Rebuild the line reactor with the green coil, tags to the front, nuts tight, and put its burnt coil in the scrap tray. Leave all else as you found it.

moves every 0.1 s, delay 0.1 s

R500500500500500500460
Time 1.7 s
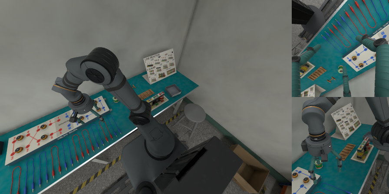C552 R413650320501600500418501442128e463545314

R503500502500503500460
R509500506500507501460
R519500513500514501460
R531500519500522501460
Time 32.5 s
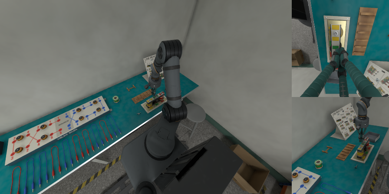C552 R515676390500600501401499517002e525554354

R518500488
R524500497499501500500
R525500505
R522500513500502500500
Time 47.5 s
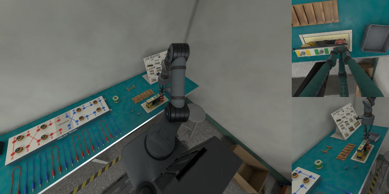C552 R535678401500600499524501597017e537560361

R500499500501458500500
R500499500501465501500
R500499500500480501500
hold
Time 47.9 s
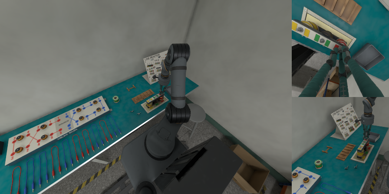C552 R535678400500600500465500594016e537561360

R500499500500499500500
hold
hold
hold
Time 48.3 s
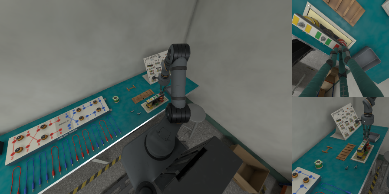C552 R535678400500600500459501591016e537561360

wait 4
R500499500500500501510
hold
hold
hold
R500500500
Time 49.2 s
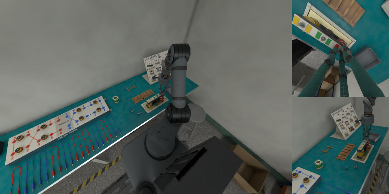C552 R535678401500600500459500591027e537561360

hold
R500497500e502500496
R501491500
R501487499
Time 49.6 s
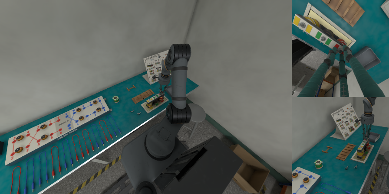C552 R535677401500600500459500591026e538561360

R501486500
R500490500
hold
hold
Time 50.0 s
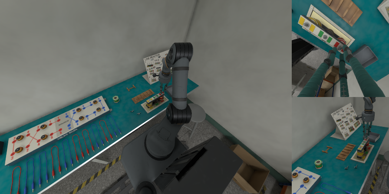C552 R536672401499600500459500591026e538558357

hold
R500500500
hold
R500501500
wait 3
